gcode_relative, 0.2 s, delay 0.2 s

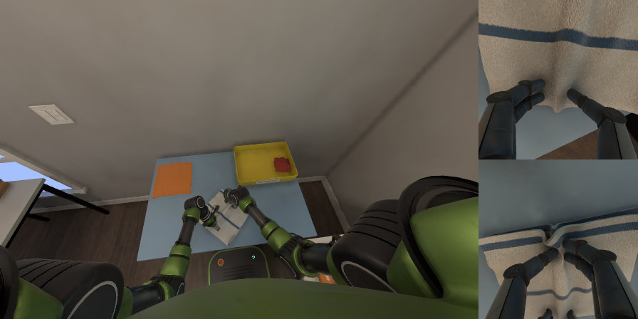R 435 -9 802, -1 -1 -100, -73 -68 1, 5, tips 0 -8 144, 12 14 146, -12 15 146. L 327 119 801, 1 1 -100, -71 -71 -1, 32, tips 0 22 143, 12 -27 145, -12 -28 145. Base. Head -8 56. Camera 102 -10 1779, 55 -8 -83, -14 -99 0

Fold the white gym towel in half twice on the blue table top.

T1 G91 G1 X0.0 Y0.0 Z0.0 A0.0 B0.0 C0.0 S0.1
T2 G91 G1 X-3.8 Y-3.6 Z11.3 A0.0 B0.0 C0.0 S28.3
T2 M100 (thumb) 0.0 1.8 0.8
T2 M100 (index) 0.0 0.3 1.6
T2 M100 (middle) 0.0 -1.0 0.4
